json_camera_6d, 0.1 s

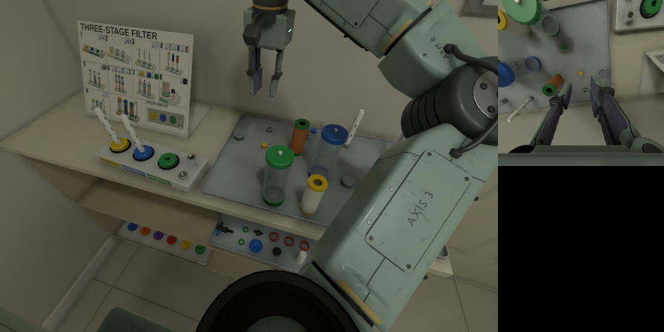R 37 -186 498, -1 65 76, -89 -35 30, 32. Base. Head 18 49. Camera 1327, 0 -66 -75
{"arm": {"position": [0.037, -0.186, 0.498], "rotation": [-0.460, 0.670, -0.583, -0.888, -0.353, 0.296], "gripper": 0.032}, "base": [0.000, 0.000, 0.000], "head": [0.313, 0.855]}

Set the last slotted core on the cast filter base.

{"arm": {"position": [0.107, -0.189, 0.505], "rotation": [-0.480, 0.662, -0.576, -0.877, -0.361, 0.316], "gripper": 0.032}, "base": [0.000, 0.000, 0.000], "head": [0.312, 0.854]}
